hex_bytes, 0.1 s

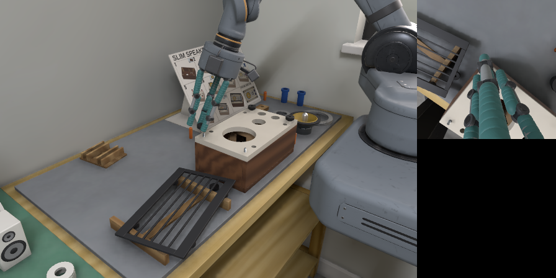R -25 363 785, -33 94 -8, -66 -17 73, 29. Base. Camera 524, 0 47 89, 100 0 0

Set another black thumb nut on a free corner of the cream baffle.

7F27F4816800800800CE8800800800
